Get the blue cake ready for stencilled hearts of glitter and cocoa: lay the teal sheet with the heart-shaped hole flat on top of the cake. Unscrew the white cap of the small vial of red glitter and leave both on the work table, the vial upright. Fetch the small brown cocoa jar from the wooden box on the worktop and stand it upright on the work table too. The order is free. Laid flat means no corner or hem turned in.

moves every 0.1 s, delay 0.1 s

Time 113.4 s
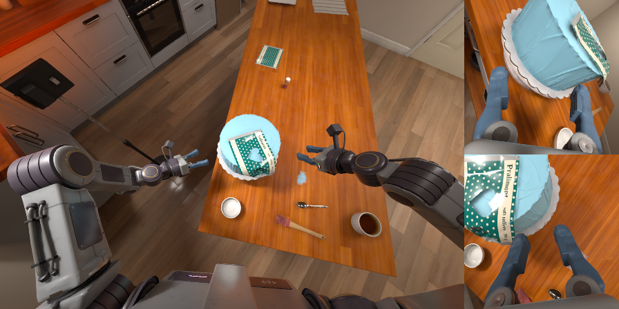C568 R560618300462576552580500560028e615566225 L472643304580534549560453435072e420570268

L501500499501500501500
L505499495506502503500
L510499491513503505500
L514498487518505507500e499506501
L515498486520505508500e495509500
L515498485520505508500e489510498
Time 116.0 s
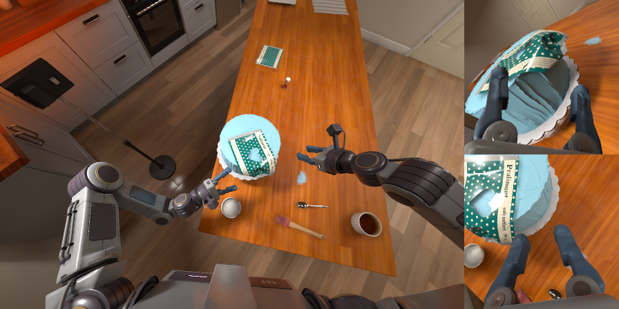C568 R560618300462577552580500560028e615566225 L505638281586507550522584451072e419597269

L518498495520505508500
L518499496520505508500
L517499497520505508500
L516499500518504507500
L514499503516504506500
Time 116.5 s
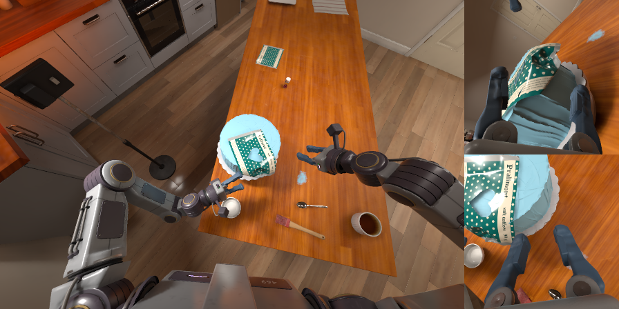C568 R560618300462576552580500560028e615566225 L512638280589504546509596475072e426598271

L512499508513503505500
L510499512511503504500
L508499514509502504500
L507500513508502503500
L505500509505501502500
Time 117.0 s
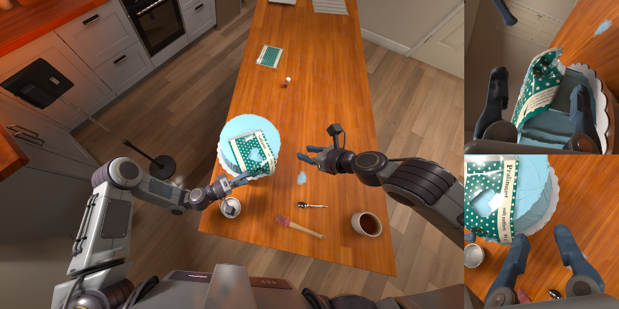C568 R560618300462576552580500560028e615566225 L517637285591502542501600494072e430596273

hold
hold
hold
L500500500500500501480
hold
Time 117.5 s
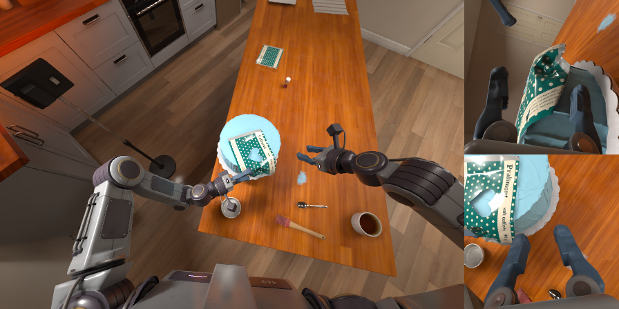C568 R560618300462576552580500560028e615566225 L518637286591502542500600496072e431596273

hold
hold
hold
hold
L500500500500500500488
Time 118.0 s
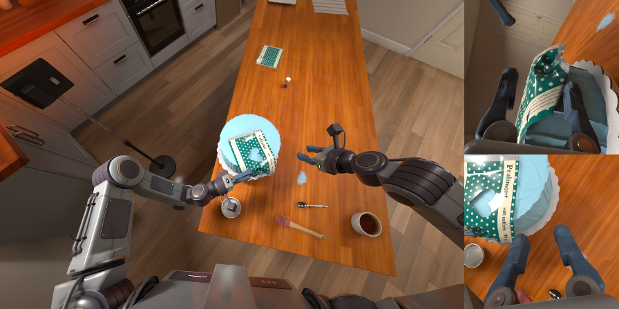C568 R560618300462576552580500560028e615566225 L518637286591502542499600496052e431595273

L500499499
L500499499500500499481
L499499497
L499499496500500500486
L499498495
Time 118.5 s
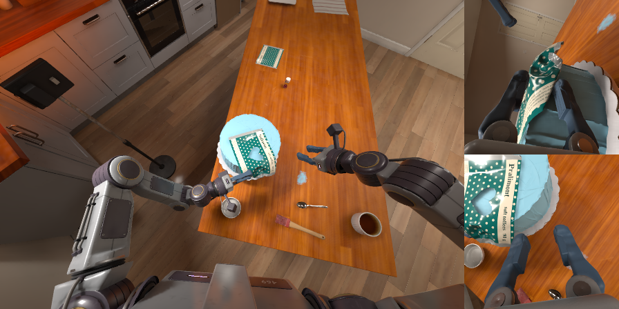C568 R560618300462576552580500560028e615566225 L518637285591502542500600496025e430596273

L499497495500500500488
L499498496
L499498497
L500499498
hold
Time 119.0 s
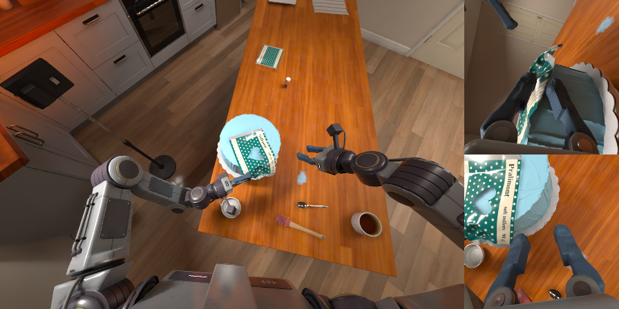C568 R560618300462576552580500560028e615566225 L517636283591502542499600497013e430595273

hold
hold
L500501502
L500501503500500500494
L500501503
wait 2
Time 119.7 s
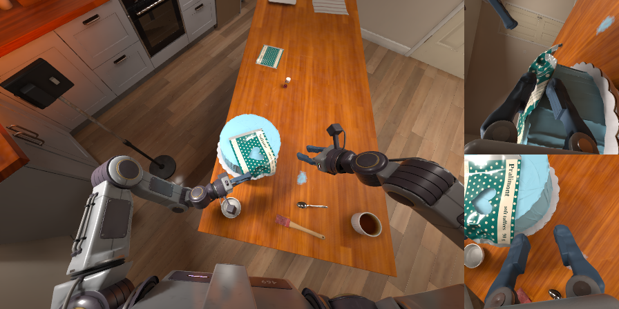C568 R560618300462576552580500560028e615566225 L518636284591502542500600496010e430595273

hold
hold
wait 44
L500500500499500500500
L500498500492500502500
L500497500485500503500
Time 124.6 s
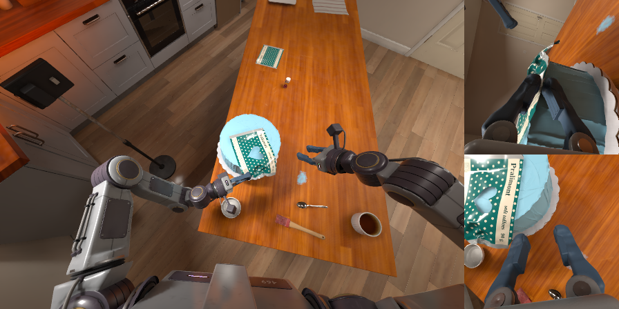C568 R560618300462576552580500560028e615566225 L518636284591502542499600496003e430594273

L500496501480500504500
L500496501478500505500
L501496501477500505500
L500496501477500505500
L500496501477500505500
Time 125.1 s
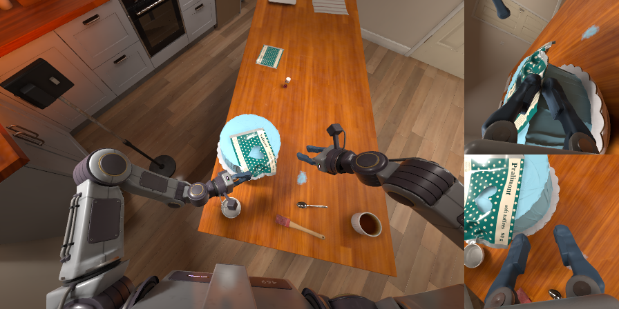C568 R560618300462576552580500560028e615566225 L518635284590520538494594466003e429581273

L500496501477500505500
L500495501477500505500
L500496501477501505500
L500496502477500505500
L501496502477500505500
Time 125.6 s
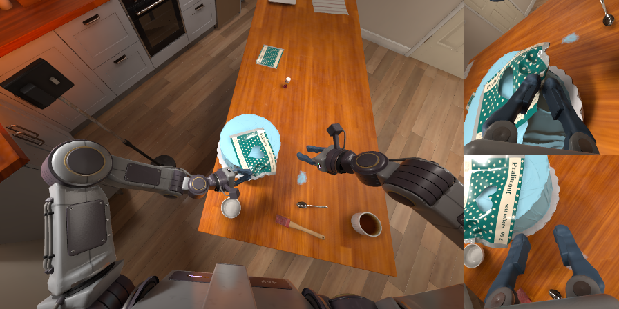C568 R560618300462576552580500560028e615566225 L518633285589537528488576436003e429567271

L501496502477500505500
L501496503477500505500
L500496503477500505500
L500497503478500505500
L500497503478500505500
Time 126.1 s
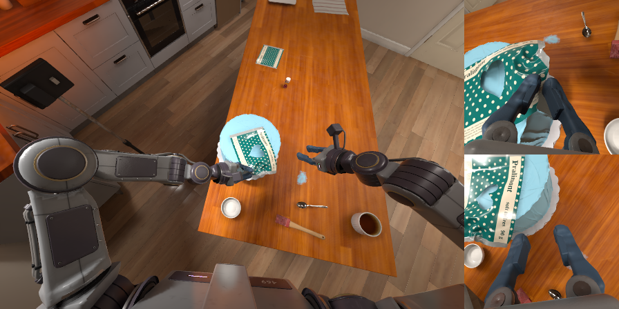C568 R560618300462576552580500560028e615566225 L518631286585551511484546412003e431560268

L501497503477500505500
L501497503477500504500
L501497504477500504500
L501498504478500504500
L501498504478500505500
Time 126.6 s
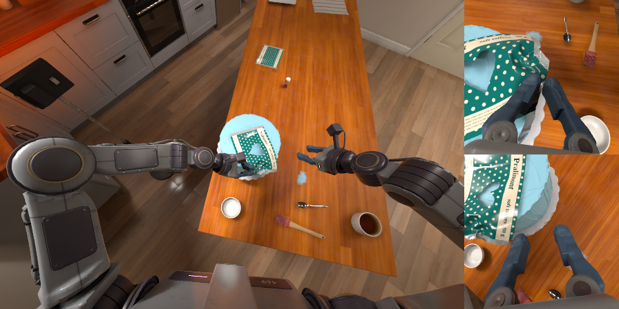C568 R560618300462576552580500560028e615566225 L518630288582557492482512402003e432560269

L501498504478500505500
L501497504477500505500
L500497505477500504500
L501496505477500504500
L501497505478500504500
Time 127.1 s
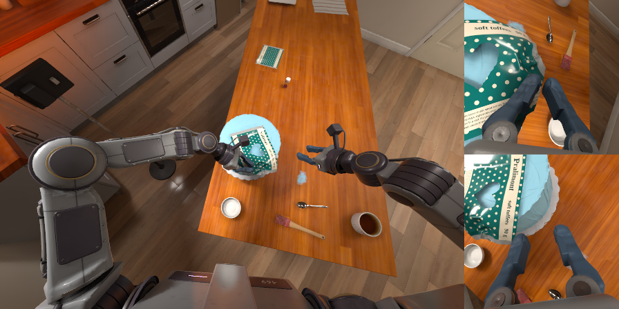C568 R560618300462576552580500560028e615566225 L519629289579556474483480404003e434565271

L501497505479500504500
L501498503485500503500
hold
L500500500
hold
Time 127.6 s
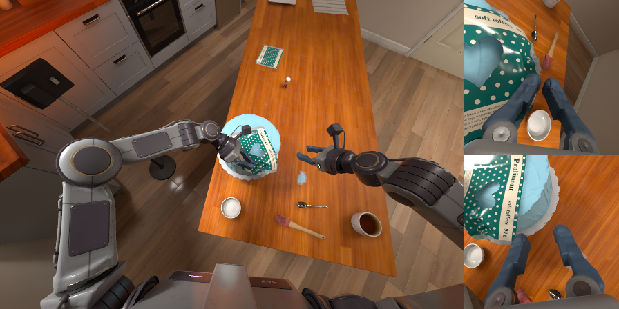C568 R560618300462576552580500560028e615566225 L519628291576552461484457411003e435570273

hold
L497501497507501498517
L494502494515501496500
L491502491520501495500
L489501491522501494500
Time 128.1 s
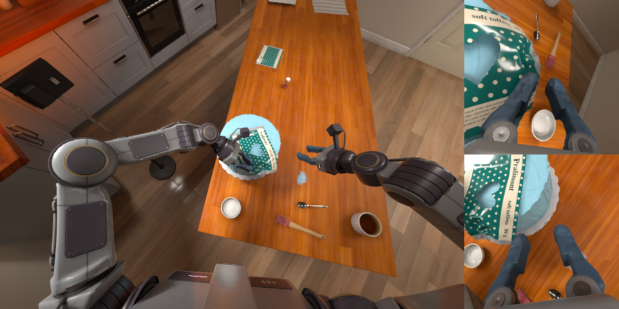C568 R560618300462576552580500560028e615566225 L517629289578554468482471406019e433567271

L489501491521501494500
L490501491521501494500
L490502490521501495500
L490501490522501495500
L490502491521501495500
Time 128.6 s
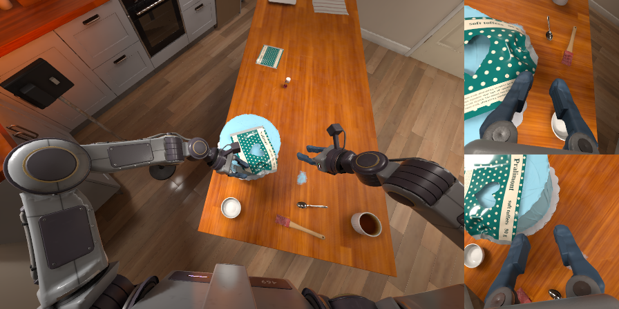C568 R560618300461576552580500560028e615566225 L513629285582555485479504402020e427560267

L491502491521501494530
L492503493521501494500
L494504493521501494500
L495504495521501495500
L497504497521501495500
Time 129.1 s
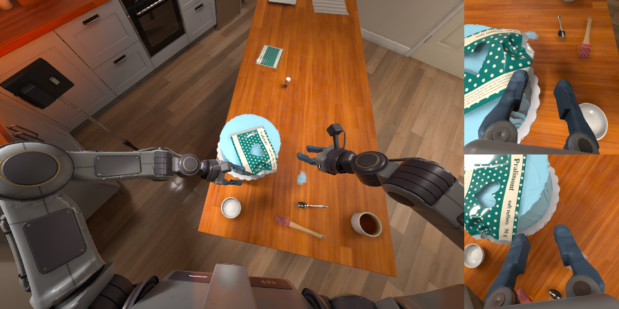C568 R560618300462576552580500560028e615566225 L509631282586551501480537409040e422560265

L498504498521500495500
R498500502 L498505499521500494500
R486502510 L498505499521501494500
R471504520501500501500 L499505499521501494500
R461505527502500502500 L499505500522501494500
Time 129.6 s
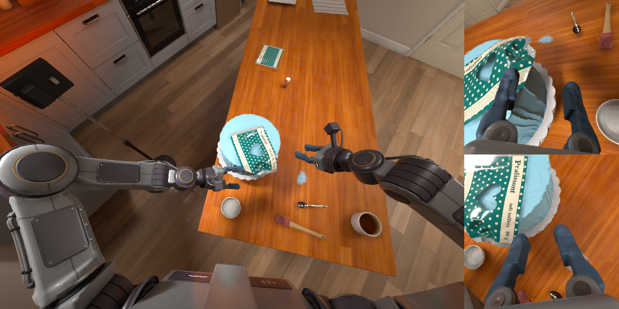C568 R554619305461576552580500560028e613564229 L509633281590539516483568428050e419565267

R457506529503500502500 L499505500522501494500
R457505529503500502500 L499505500522500494500
R456505530503500502500e470498539 L500505500521500494500
R456505530503501502500 L500505500521501494500
R456507529503501502500 L500504501521501494500
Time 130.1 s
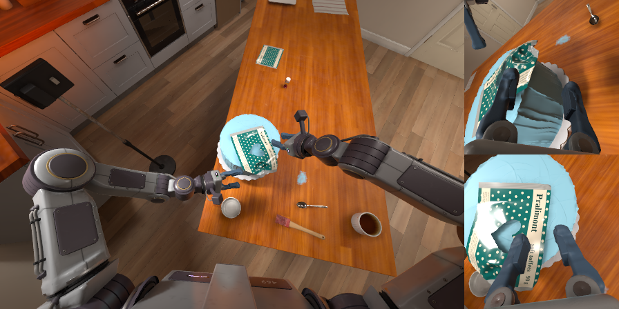C568 R537621316460574554580500560028e599560247 L509635281593526525489587452050e418577269

R459513527503500502500 L500504502522501494500
R464521524503500502500 L501504504522500494500
R476527516 L503504507521501494500
R488528508 L504502511520501494500
R497523502 L505501514520501495500
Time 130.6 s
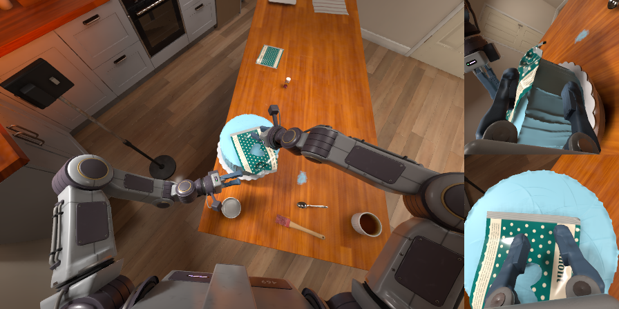C568 R523630325458571556580500560028e588565258 L509636283595509530496598482050e419588270

R501516500 L505501514519500495500
R501509500 L503501510513500497500
L501500505507500498500
hold
L500500500
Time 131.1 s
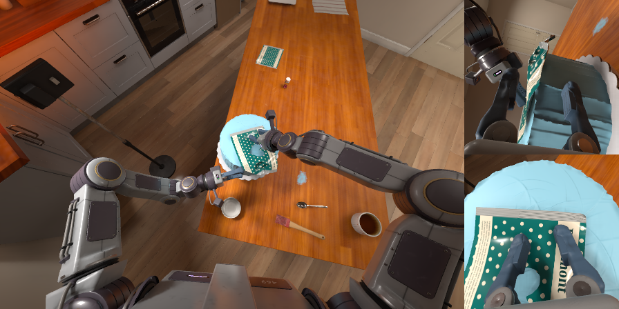C568 R523634325458571557580500560028e588567259 L511636287595500530500600500050e421593270

hold
R500502500
R496502499
R492502498
R488502497
R486502497
R487502497
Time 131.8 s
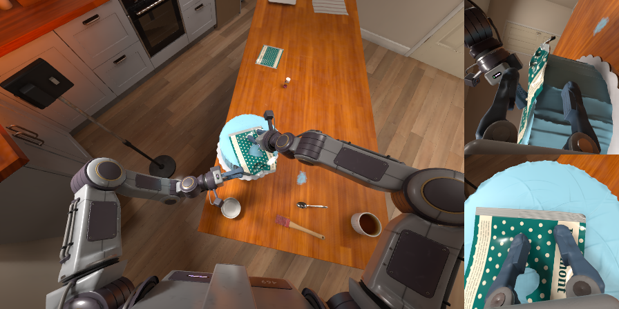C568 R521634324458571557580500559028e586567260 L511636287595500530500600500050e421593270

R487501497
R487501497
R487501497
R491501498
R495501499
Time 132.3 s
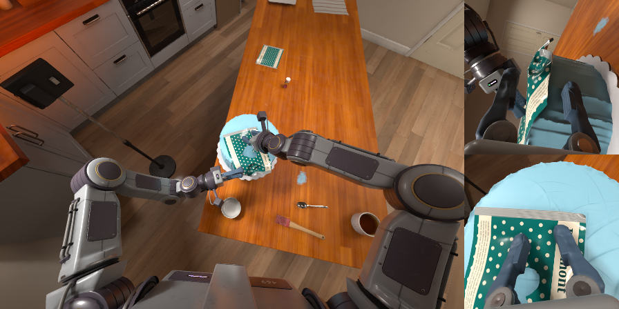C568 R515634323458571557580500559028e582567261 L511636287595500530500600500050e421593270

hold
hold
L500501500500500500486
L500502500500500500474
L500502500
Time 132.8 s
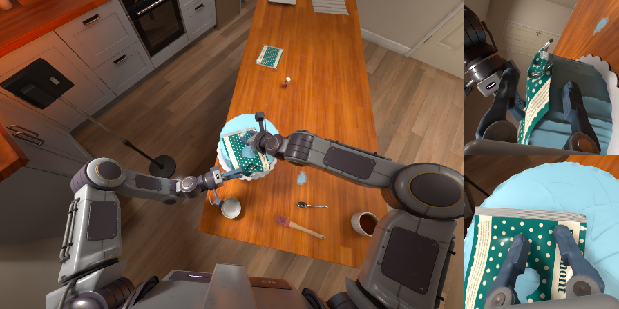C568 R515634323458571557580500559028e582567261 L511637287595500530500600500044e421594270

hold
hold
hold
hold
L500500500500500500490
hold
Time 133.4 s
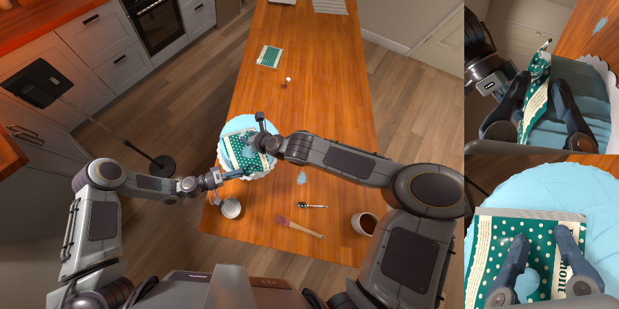C568 R515634323458571557580500559028e582567261 L511637287595500530500600500024e421594270

hold
hold
hold
hold
L500500500500500500494
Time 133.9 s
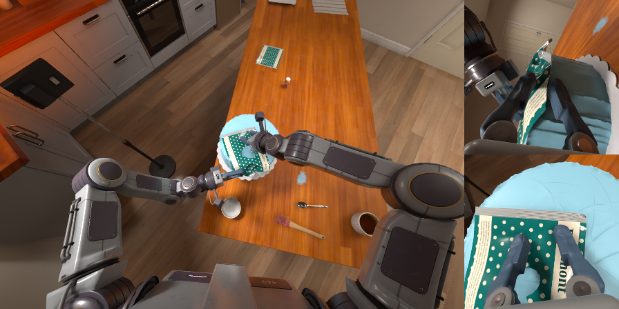C568 R515634323458571557580500559028e582567262 L511637287595500530500600500014e421594270

hold
hold
L500500499500500500497
hold
L499500500500500500505
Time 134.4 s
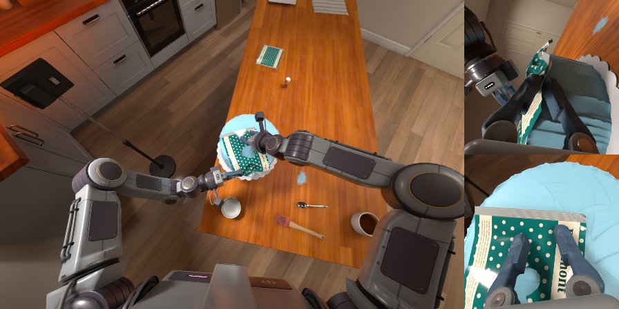C568 R515634323458571557580500559028e582567262 L511637287595500530500600500001e421594270

hold
hold
L500500500500500500495
hold
hold
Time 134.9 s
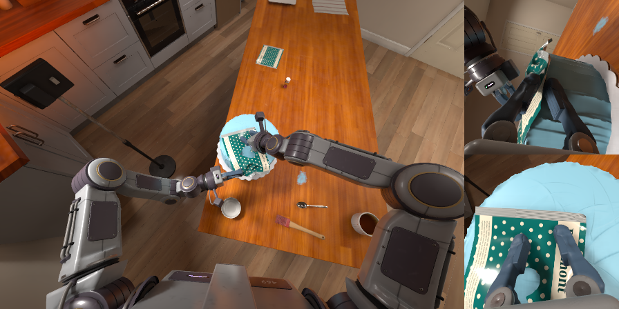C568 R515634323458571557580500559028e582567262 L511637287595500530500600500004e421594270

hold
hold
hold
hold
hold
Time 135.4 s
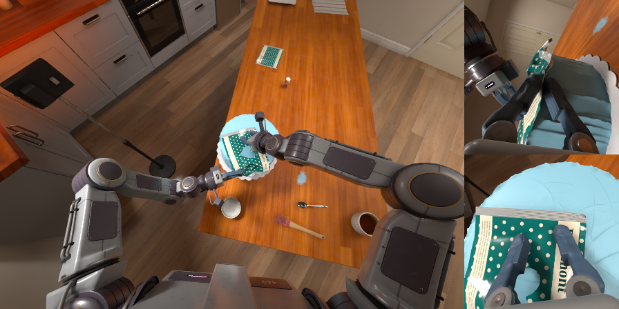C568 R515634323458571557580500559028e582567262 L511637287595500530500600500001e421594270

hold
hold
hold
hold
hold
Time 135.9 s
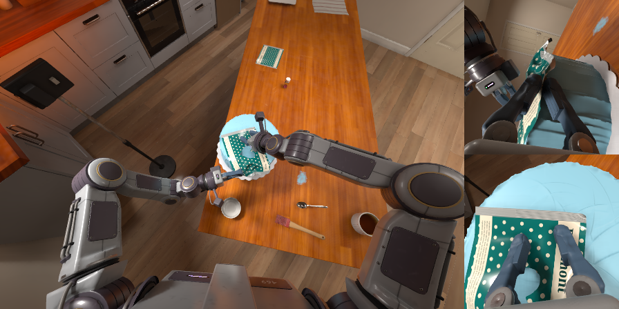C568 R515634323458571557580500559028e582567262 L511637287595500530500600500001e421594270

hold
hold
hold
hold
hold
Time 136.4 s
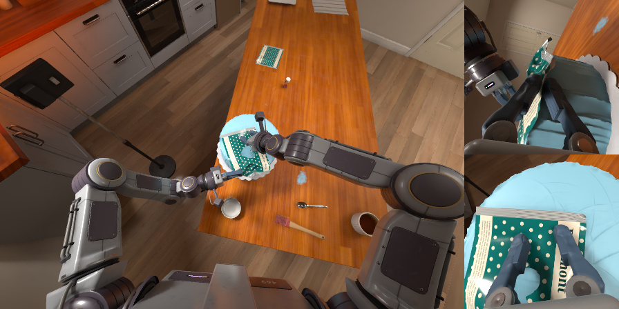C568 R515634323458571557580500559028e582567262 L511637287595500530500600500001e421594270

hold
hold
hold
hold
hold
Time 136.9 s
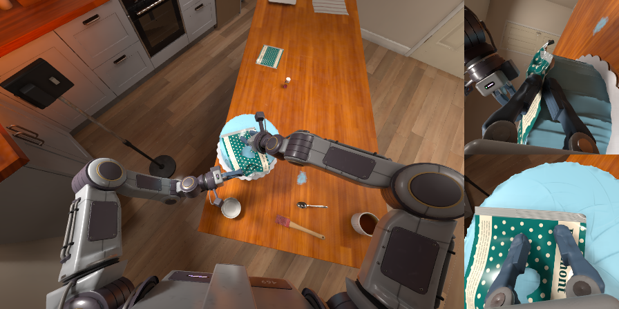C568 R515634323458571557580500559028e582567262 L511637287595500530500600500001e421594270

hold
hold
hold
hold
hold
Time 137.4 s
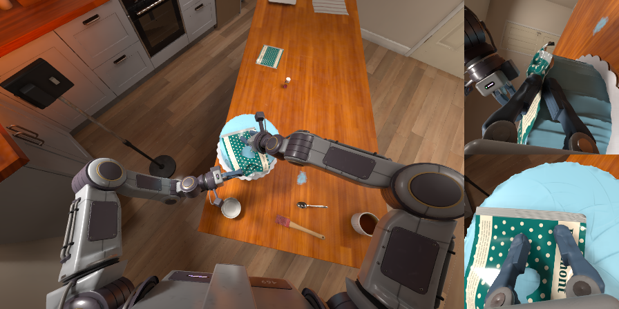C568 R515634323458571557580500559028e582567262 L511637287595500530500600500001e421594270

hold
hold
hold
hold
hold
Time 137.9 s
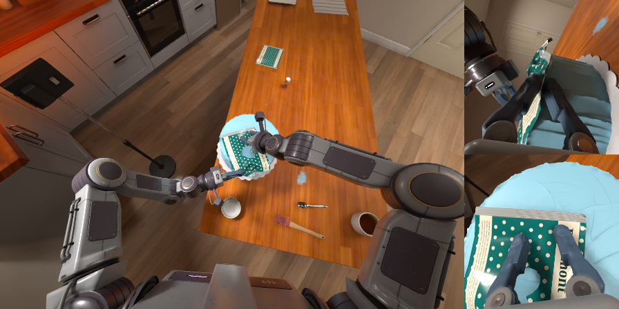C568 R515634323458571557580500559028e582567262 L511637287595500530500600500001e421594270

hold
hold
hold
hold
hold
